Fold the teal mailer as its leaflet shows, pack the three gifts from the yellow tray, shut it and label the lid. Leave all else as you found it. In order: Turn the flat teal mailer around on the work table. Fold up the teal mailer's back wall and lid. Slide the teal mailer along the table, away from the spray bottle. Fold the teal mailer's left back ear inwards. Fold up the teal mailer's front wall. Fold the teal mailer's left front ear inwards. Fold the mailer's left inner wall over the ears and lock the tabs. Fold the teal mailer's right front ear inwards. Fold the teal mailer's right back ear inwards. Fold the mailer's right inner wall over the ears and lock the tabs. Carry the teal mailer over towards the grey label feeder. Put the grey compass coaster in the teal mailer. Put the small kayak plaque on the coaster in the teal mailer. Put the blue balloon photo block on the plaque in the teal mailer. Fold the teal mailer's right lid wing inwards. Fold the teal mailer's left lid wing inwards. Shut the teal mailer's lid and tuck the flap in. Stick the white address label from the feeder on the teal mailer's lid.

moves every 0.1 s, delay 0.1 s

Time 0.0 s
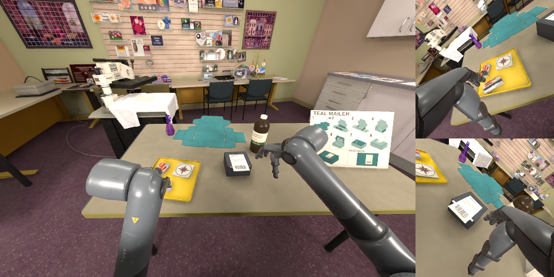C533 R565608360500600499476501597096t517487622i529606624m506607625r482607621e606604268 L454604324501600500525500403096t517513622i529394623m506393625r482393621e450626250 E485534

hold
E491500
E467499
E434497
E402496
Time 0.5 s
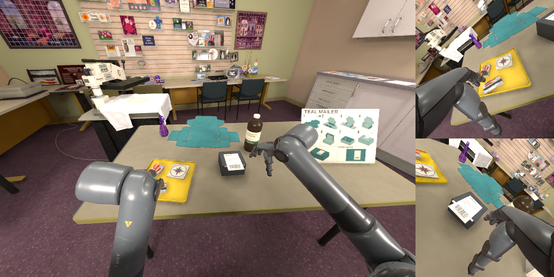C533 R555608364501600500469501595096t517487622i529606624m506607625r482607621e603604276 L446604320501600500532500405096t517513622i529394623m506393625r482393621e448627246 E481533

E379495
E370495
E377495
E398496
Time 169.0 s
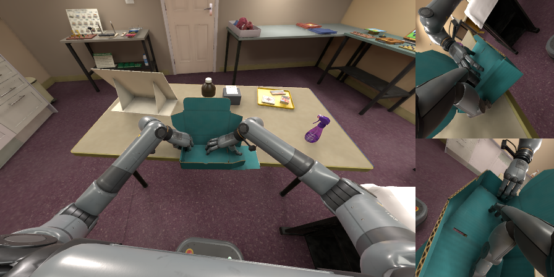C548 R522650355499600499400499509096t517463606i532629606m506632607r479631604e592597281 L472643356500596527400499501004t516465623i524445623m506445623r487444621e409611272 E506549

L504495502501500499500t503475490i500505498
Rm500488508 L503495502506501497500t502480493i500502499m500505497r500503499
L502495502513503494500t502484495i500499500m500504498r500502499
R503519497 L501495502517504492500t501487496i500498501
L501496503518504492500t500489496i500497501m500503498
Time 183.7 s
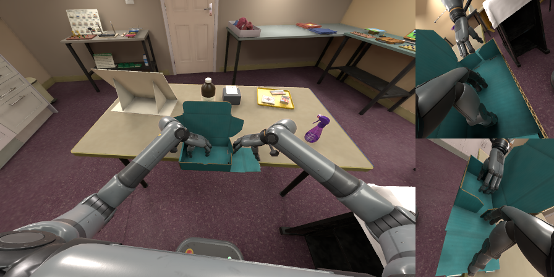C548 R546643349506600497412506547096t517487621i529606623m506607624r482608620e608595264 L490646351501600498402500481065t517495624i527415625m506413624r484413621e418613279 E506549

R461506495499500499500 Lt500497500
R460507502 Li500499500m500501501
R467507508m500507499 Lm500500501
R483507506m500508499r500502500
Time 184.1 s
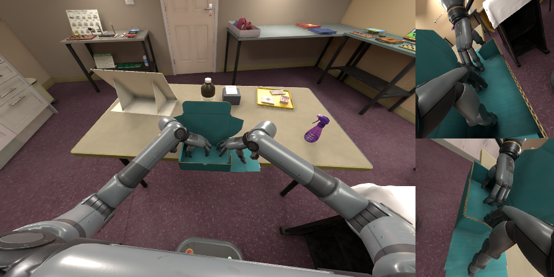C548 R529644347508600496412508548096t517487621i529606623m506602625r482606621e601599270 L490646351501600498402500481065t517495623i527415624m506412624r484413621e417613279 E506549

Rm500509499
Rm500509499 Lt500498501i500499501
Rm500509500
R501506502 L498515499
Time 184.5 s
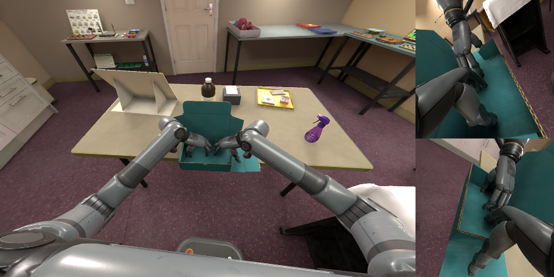C548 R525644348507600497412508547096t517487622i529606623m506606624r482608621e598600272 L490646351501600498402500481065t517495623i527415624m506412624r484413621e417613279 E506549

Li500498500
Lt500497500i500499500
Lt500496500m500501500
Li500500499
Rm500504499
Rm500503499 Lt500497500i500499500
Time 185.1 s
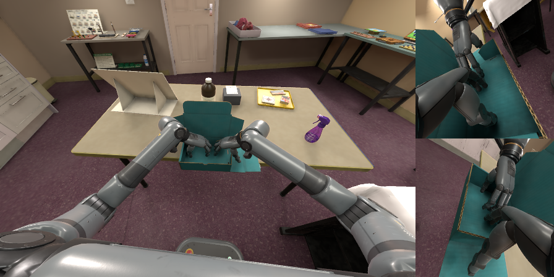C548 R525644348507600497412507547096t517487621i529606623m506609624r482608621e599600271 L490646351501600498402500481065t517495624i527415625m506412624r484413621e417613279 E506549

hold
Rm500502500 Lt500497500
Lt500498500
Rr500500499
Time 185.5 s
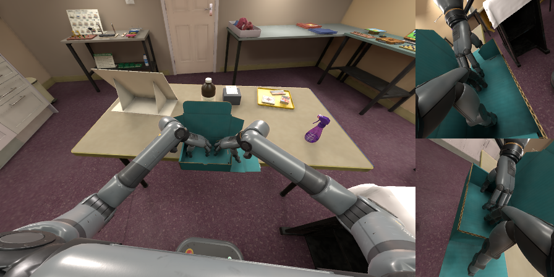C548 R525644348507600497412508547096t517487621i529606623m506609624r482608621e599600271 L490646351501600498402500481065t517495623i527415624m506412624r484413621e418613279 E506549

R506506500m500501500
R518505495m500501501
R528504495
R532502503m500495502 Lm500501501
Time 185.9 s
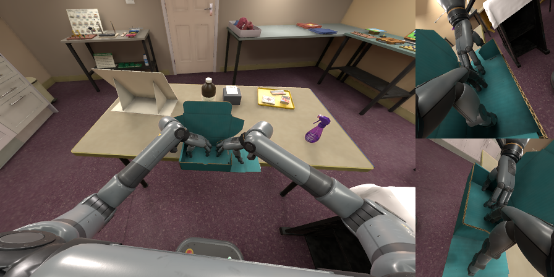C548 R530644346507600497412508547096t517487621i529606623m506614623r482607620e601600269 L490646350501600498402501481065t517495623i527414625m506412624r484413621e418613279 E506549

R532501509m500493502
R533499509499500500500m500493501r500500501
R534495507500498501500m500494501
R535490508500496501500m500498500 Li500498500
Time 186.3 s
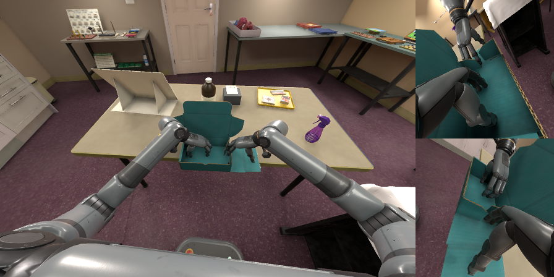C548 R543643347507600496412508546096t517487622i529606623m506607625r482608621e606596265 L490646350501600498402501481065t517495623i527415625m506412624r484413621e418613279 E506549

R530490508500496501500
R515496506m500501499
hold
hold
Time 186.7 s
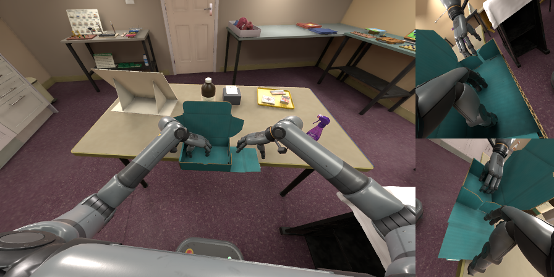C548 R553640349505600497410506543096t517487622i529606623m506607625r482607621e610592263 L490646350501600498402501481065t517495623i527415625m506412624r484413621e417613279 E506549

R500501502
hold
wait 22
R507498483501493504500t500508502m500497500r500498500
R514494464502486509500t500515502i499495501m500491500r501492500
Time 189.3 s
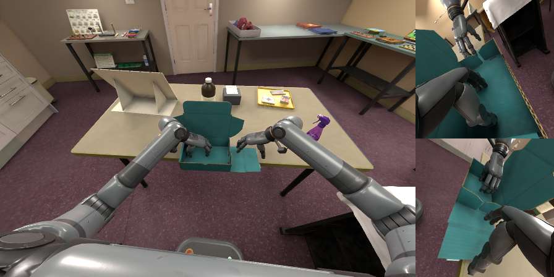C548 R553640349505600497410506543096t517487622i529606623m506607624r482607621e610592264 L490646350501600498402501481065t517495623i527415625m506412624r484413621e417613279 E506549

R517493456502485510500t500518502i499490502m500487501r501488500 L498515499
R516493459502485510500t500514500m500487500r501489500
R518497469502488513500t500512500i499490500m500487500r501489500
R521502479501492516500t500511500i499489500m500488500r501489500
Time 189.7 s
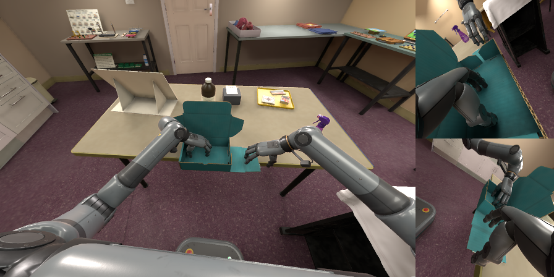C548 R559636332492600502403492522076t517504624i528598625m506595625r483596621e618589247 L490646351501600498402501481065t517495623i527415625m506412624r484413621e417613279 E506549

R523505487501495518500i499490499m500488500r501489500
R523506492502497519500i499488500m500495500r501489500
R523506494502498518500i499490500m500495500r500495500
R522507494501498518500i499495500m500497500r500495500e494510494
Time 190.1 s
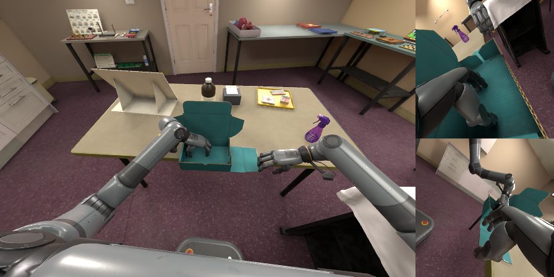C548 R567637324466594504407465513053t517514624i527585624m506581624r484583621e618591237 L490646351501600498402501481065t517495623i527415625m506412624r484413621e417613279 E506549

R518511495501499518500i500499500m500499500
R514516496502501517500t500507499i500497500m500498500
R506522498502503517500t500501500i500499500m500499500
R500527501502506517500t500506500i500495500m500497500
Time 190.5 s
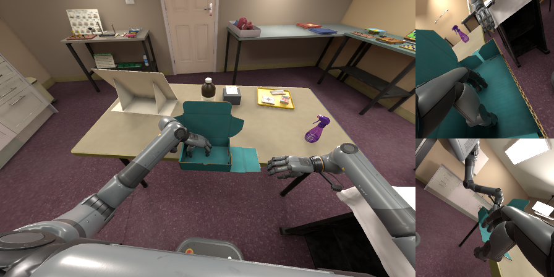C548 R575641321441581507420441510047t517516624i527580625m506579624r485579621e614597235 L490646351501600498402501481065t517495623i527415625m506412624r484413621e418613279 E506549

R497530502503507516500t500497500i500499500m500499500
R496531501503507516500i500501500
R493530503503508516500i500502500m500501500
R489529505503508515500
